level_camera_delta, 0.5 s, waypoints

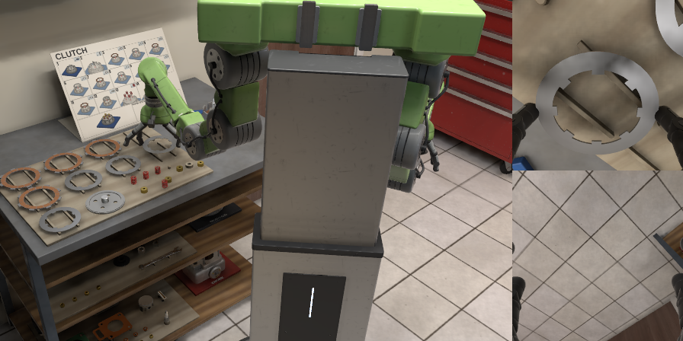R 483 890 1405, 0 100 0, -100 0 6, 126, tips 18 -74 147, 18 74 147, -18 74 147, -18 -74 147. L -279 930 1529, 0 100 0, -100 0 6, 126, tips 18 98 131, 18 -104 128, -18 -59 147, -18 59 147. Base. Camera 976, 2 55 83, 100 -3 0

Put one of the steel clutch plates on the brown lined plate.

R500500500500500500500 L537422542500490500500t500500500i500499498m500513501r500488501 B500500500
